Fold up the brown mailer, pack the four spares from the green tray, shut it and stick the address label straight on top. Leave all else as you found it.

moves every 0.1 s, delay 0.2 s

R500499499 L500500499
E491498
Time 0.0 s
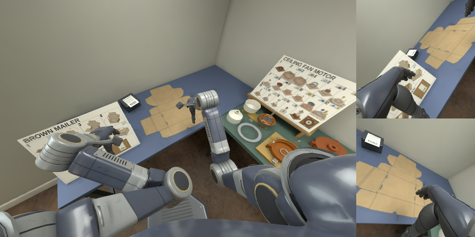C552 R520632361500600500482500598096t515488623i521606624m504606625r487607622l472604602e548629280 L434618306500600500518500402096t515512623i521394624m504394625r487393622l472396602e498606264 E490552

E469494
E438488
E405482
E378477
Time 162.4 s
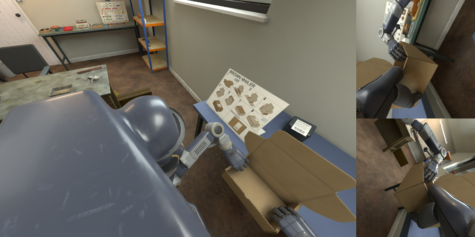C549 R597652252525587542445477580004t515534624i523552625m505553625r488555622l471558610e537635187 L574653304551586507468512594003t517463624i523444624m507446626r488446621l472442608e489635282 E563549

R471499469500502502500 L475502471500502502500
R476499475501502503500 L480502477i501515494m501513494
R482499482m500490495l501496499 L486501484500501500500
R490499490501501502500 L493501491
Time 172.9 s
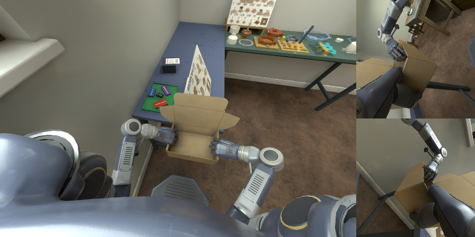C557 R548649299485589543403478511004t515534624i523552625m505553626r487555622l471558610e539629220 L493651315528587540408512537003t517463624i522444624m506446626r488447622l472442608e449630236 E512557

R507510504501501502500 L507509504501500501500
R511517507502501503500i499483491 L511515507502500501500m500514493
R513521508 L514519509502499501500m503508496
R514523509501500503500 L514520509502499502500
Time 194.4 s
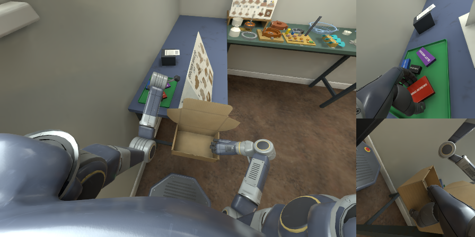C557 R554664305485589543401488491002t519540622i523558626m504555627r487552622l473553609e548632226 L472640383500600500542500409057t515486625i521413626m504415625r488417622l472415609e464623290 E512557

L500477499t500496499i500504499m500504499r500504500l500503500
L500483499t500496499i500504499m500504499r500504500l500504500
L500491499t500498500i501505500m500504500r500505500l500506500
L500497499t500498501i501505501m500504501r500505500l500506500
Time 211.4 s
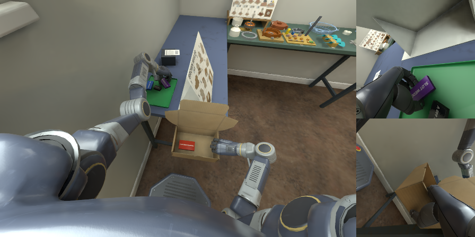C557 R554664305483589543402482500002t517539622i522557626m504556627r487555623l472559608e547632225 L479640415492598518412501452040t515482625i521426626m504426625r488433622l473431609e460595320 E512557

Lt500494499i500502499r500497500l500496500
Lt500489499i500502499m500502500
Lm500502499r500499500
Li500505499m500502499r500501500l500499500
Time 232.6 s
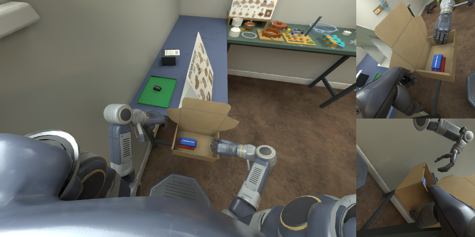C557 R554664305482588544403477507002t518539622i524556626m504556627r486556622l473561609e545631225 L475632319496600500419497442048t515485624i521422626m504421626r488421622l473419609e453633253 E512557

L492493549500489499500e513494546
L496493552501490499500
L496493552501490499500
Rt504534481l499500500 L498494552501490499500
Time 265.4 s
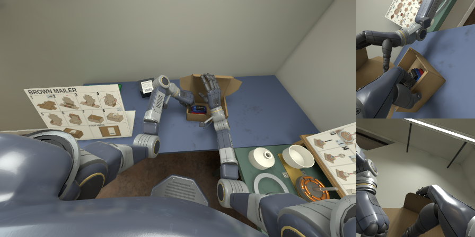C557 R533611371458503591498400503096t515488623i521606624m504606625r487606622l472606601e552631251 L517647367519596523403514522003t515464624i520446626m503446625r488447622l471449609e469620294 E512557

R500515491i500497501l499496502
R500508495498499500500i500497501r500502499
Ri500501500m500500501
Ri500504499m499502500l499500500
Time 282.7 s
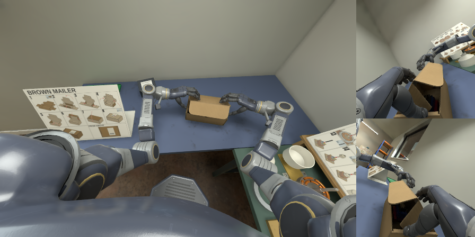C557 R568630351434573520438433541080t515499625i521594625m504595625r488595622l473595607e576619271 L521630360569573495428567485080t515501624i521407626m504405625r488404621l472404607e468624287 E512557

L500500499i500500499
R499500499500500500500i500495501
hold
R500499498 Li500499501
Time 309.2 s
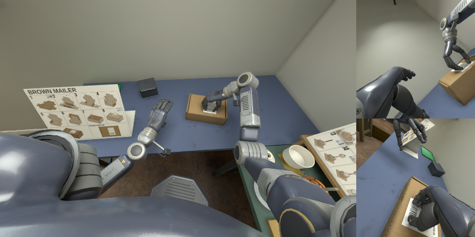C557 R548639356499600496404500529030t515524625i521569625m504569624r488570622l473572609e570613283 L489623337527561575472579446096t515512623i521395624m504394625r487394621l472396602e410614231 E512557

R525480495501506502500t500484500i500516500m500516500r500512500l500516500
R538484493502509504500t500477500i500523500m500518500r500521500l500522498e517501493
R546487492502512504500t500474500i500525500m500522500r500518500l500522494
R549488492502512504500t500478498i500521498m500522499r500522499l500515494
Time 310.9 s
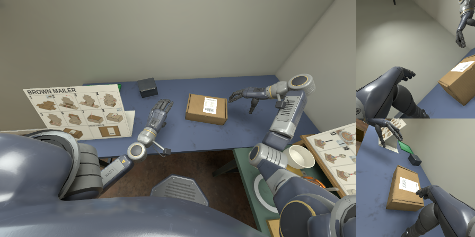C557 R585625350488599503419489557096t515488623i521606624m504606625r488607622l472604602e583612277 L488623337527561575472579446096t515512623i521395624m504394625r487394621l472396602e410614231 E512557

hold
hold
hold
hold
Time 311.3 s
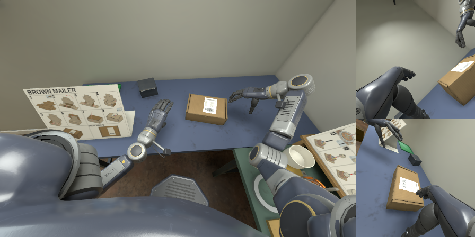C557 R585625350488599503419489557096t515488623i521606624m504606625r488607622l472604602e583612277 L488623336527561575472579446096t515512623i521395624m504394625r487394621l472396602e410614230 E512557

hold
hold
hold
hold
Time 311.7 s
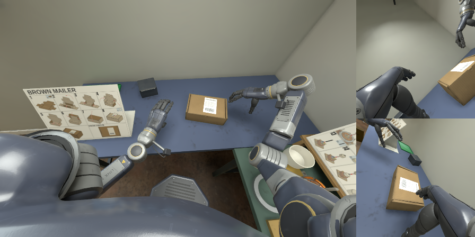C557 R585625350488599503419489557096t515488623i521606624m504606625r488607622l472604602e583612277 L488623336527561575472579446096t515512623i521395624m504394625r487394621l472396602e410614230 E512557

done
